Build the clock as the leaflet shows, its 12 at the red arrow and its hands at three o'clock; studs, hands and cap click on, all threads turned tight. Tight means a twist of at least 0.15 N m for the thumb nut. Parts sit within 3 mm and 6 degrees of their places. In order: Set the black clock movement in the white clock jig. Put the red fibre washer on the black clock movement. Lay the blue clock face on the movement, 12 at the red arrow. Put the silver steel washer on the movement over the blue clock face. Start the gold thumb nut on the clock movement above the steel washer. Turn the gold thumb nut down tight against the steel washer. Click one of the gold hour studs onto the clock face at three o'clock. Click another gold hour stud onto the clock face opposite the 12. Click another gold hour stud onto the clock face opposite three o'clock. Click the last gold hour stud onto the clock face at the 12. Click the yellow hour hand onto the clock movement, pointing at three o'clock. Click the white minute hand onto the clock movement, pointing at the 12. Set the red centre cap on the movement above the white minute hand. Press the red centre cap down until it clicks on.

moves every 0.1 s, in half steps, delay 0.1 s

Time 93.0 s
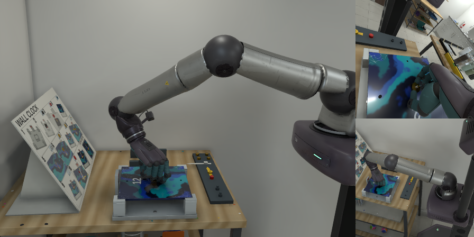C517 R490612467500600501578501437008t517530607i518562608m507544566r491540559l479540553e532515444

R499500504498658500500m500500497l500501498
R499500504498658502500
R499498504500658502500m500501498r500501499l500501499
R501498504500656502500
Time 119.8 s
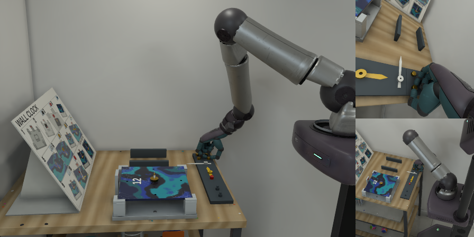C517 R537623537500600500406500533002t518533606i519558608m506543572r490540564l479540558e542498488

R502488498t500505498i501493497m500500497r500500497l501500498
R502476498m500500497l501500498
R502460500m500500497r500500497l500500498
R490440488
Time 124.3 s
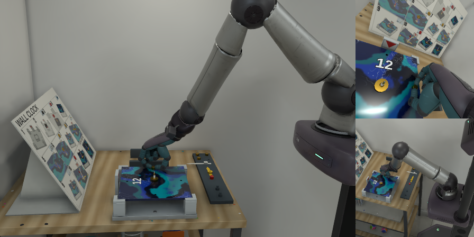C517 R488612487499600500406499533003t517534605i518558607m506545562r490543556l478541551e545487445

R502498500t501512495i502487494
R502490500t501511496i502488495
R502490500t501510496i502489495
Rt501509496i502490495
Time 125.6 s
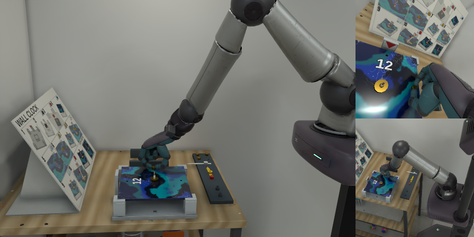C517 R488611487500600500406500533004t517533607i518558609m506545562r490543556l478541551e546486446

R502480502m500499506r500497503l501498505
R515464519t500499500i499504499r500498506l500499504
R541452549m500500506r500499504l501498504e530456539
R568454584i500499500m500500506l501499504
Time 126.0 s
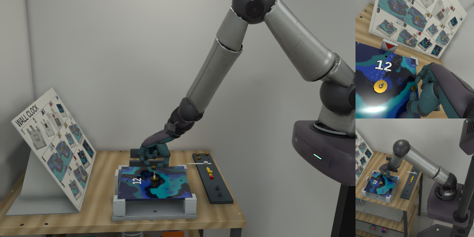C517 R488609488500600500406500533014t517526606i517567608m506544567r490540559l478540554e548483447

R587468607r500501504l501499504
R597486616m500500503l500501503
R601496619l500500502
R602498621r500500502l500500501e500502577
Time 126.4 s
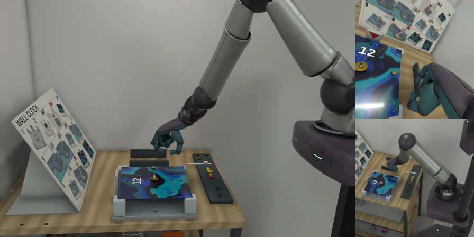C517 R500603503500600500406500533012t517528606i517566608m506544573r490541564l479539559e552477457

R602500621r500499501
R602500621
R603500619
R599508617
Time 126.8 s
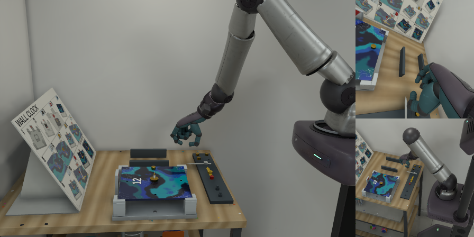C517 R516603522500600500406500533012t517528606i517566608m506544574r490540566l479539560e552478470

R596522612
R582546596
R562570572
R540574545
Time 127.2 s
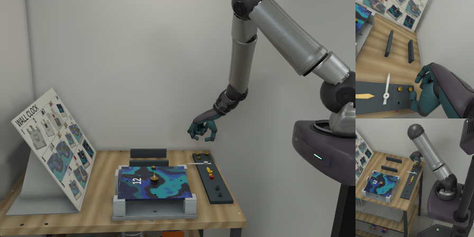C517 R531606541500600500406500533012t517528606i517566608m506544574r490540566l479539560e552483486

R519556521
R509530507
R504512501
hold
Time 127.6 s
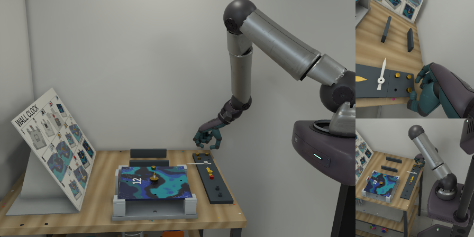C517 R536616547500600499406500533012t517528606i517566608m506544574r490540566l479539560e549492494

hold
hold
R500510498
R500520498
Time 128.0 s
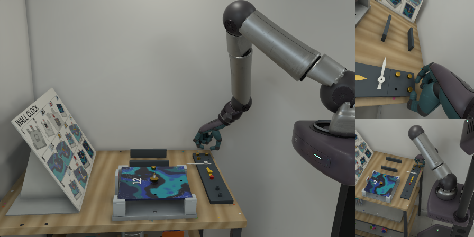C517 R536617547500600500406500533012t517528606i517566608m506544574r490540566l479539560e548493495

R500528498e483528503
R502528498e485528506
R502522498
R502514498
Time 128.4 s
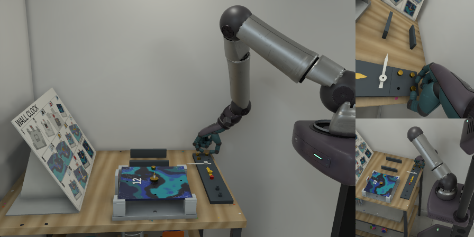C517 R536621546500600500406500533012t517528606i517566608m506544574r490540566l479539560e546496495

hold
hold
hold
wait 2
R502500498
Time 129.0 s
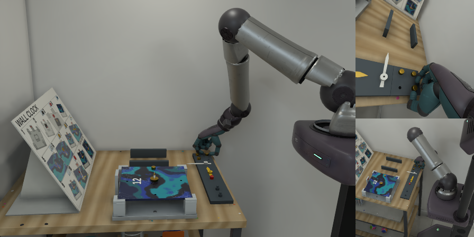C517 R536623546500600500406500533012t517528606i517566608m506544574r490540566l479539560e546498496

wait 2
Rt501505500i501495500
hold
R502498498t500504500i500495500
Rt500502500i501495500
Ri501495500
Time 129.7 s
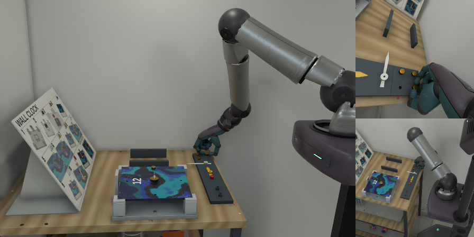C517 R536623546500600500406500533005t518532606i518561608m506544574r490540566l479539560e546498496

Rt500498500i501495500
Rt500499499i500499499
Rt500503498i500498498m500500499r500500499l500501498
Rt501506497i501496497m500500497r500500497l501500497
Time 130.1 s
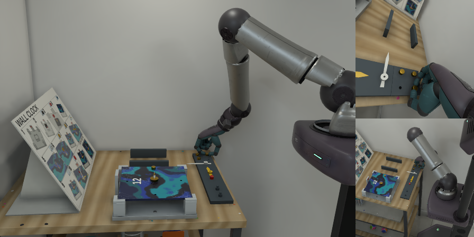C517 R536623546500600500406500533004t518531607i519557609m506544574r490540566l479539560e546498496

Rl501501497
R502496498t501506498i501494497m500500497r500500497l501501497
R502488498m500500497r500500497
R502476498i500493497m500500497l500500498
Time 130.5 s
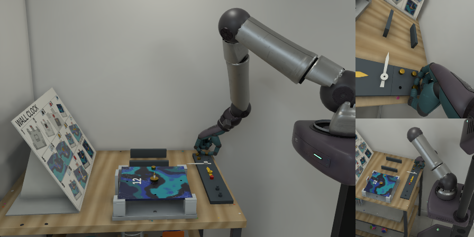C517 R536623546500600500406500533003t518534606i519558608m507544571r490540563l479540556e546498496

R502460498t500505498i501493497m500500497r500500497l500500498
R498440486
R489416464m500500497r500501497l500501498
R477414430
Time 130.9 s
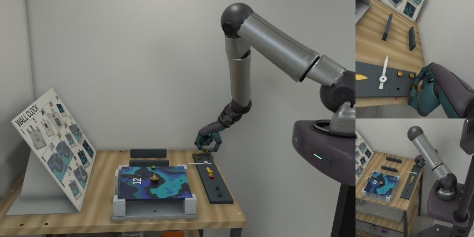C517 R536619546500600500406500533002t518534606i518558608m507544567r490540560l479540554e548493494

R466434393
R458464368m500501498r499501498l500501498e511446392
R456486357
R454496355
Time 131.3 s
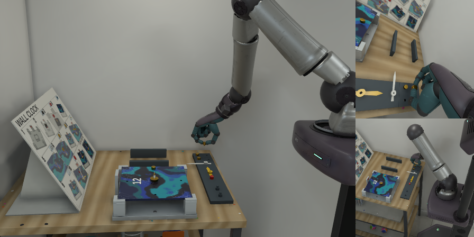C517 R531606532500600500406500533003t518534606i519558608m507544565r490541557l478541552e552480480

R454498353
R454498353
R454498353e515488379
R454500353
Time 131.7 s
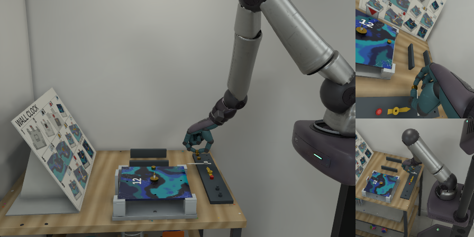C517 R523606508500600500406500533003t518534606i519558608m507545563r490542556l478542551e553476462

R454500355
R454504357
R455512359
R464518383
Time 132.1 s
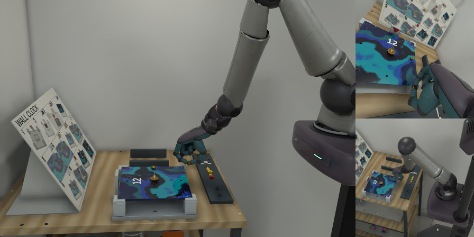C517 R515606484500600500406500533003t518534606i519558608m507545563r490542556l478542551e556476442

R477518426
R491514468
hold
hold
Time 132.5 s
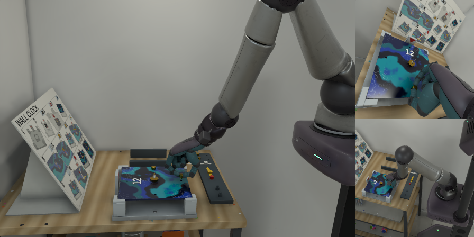C517 R510609469500600500406500534003t518534606i519558608m507545563r490542556l478542551e558479430

hold
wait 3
R501498504
hold
R501498504
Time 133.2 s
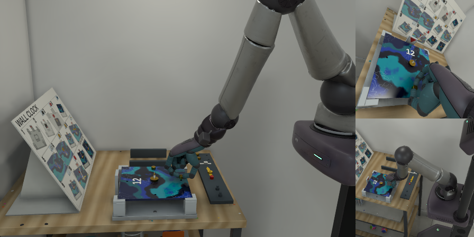C517 R510609469500600500406500533003t518534606i519558608m507545563r490542556l478542551e558479430

hold
hold
R501502504t500507497i501492495m500500499r500501500
R501504504
R501506504t500508497i501491495
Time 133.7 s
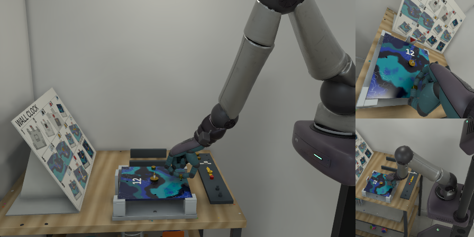C517 R510609469500600500406500533003t518534606i519558608m507545563r490542556l478542551e558479430

R502508502r500501500
R502510502
R502510502t500505498i501493496
Rt500504498i501494497
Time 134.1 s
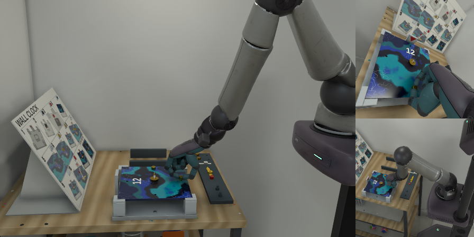C517 R510611470500600500406500533003t518534606i518558608m507545563r490543556l478542551e556480430

Ri501495497m500500501l500500501
Ri501494497r500500501
hold
Rt500505498
Ri502493496r500500499
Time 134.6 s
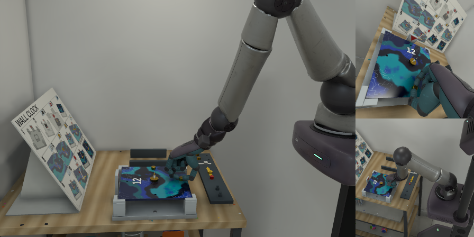C517 R510611470500600500406500533003t518533606i518558608m507545563r490543557l478542551e556481430

R502502502t500510496i502489494r500499500
R502508500t501516492i503484490m500500501
R502512500t502519489i504481487
R502518500m500500499r500501499
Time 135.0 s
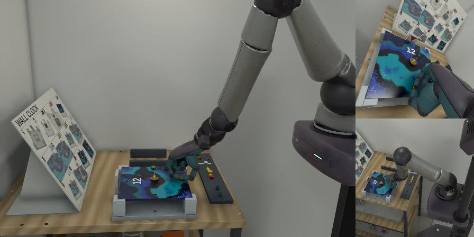C517 R510612470500600500406500533003t518533606i518557608m507545564r490542557l478542552e556481430

R502524500
R502528500i504481488l501500499
R502528502
hold
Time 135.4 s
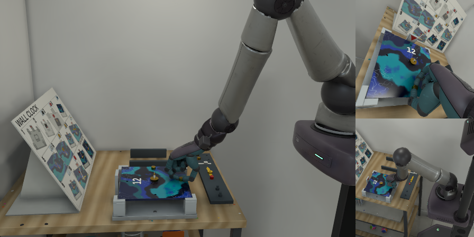C517 R510612470499600500406499534003t518534606i518558607m507545563r490543556l478542551e555482429

hold
hold
R500518500t501516493i503483492
R502508500t501514494i503485493
R502498500t500513495i502487494
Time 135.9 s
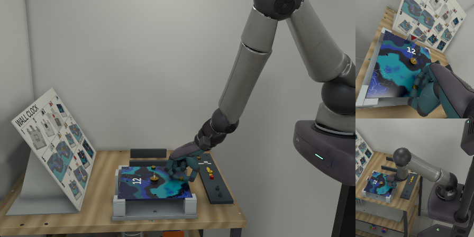C517 R510612470499600500406499534003t518533605i519558607m507545563r490543556l478542551e555482430

R502492500t500511496i502488495
R502490500
Rt500510495i500489494
R502494502t501507497i501492496
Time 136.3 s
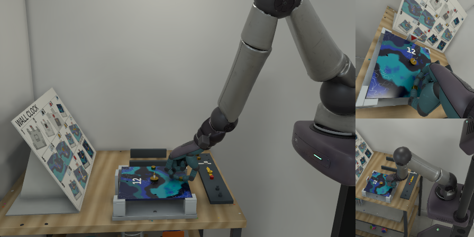C517 R510612470500600500406500533003t517533607i518557609m507545563r490543556l478542551e556481430

Rt501504498i501495497e501502492
Rt501505497i502494496
Rt500506497i501493496
Rt500506497i501493496
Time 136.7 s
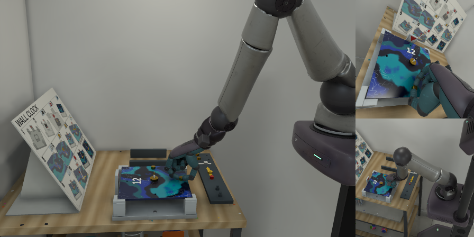C517 R510611470500600500406500533003t518533607i519557609m507545563r490543556l478542551e556481429

hold
R502500500t500503498i501496498
R502504500t501500500i501500500
R502506500t500498500i500502500
Rt500495500i500504500
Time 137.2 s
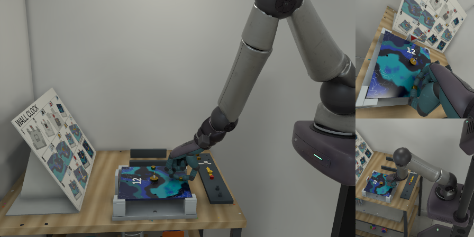C517 R510612470500600500406500533003t518533607i519558609m507545563r490543556l478542551e556481429

R502494502t500493500i499508499m500499503r500499502l500499501
R502480502t500495500i499508499m500499507r500500504l500498505
R506464523t499499500i499505499m500498507r500499503l500499504
R514452563500498500500i499501500m500499507r500498506l501498504
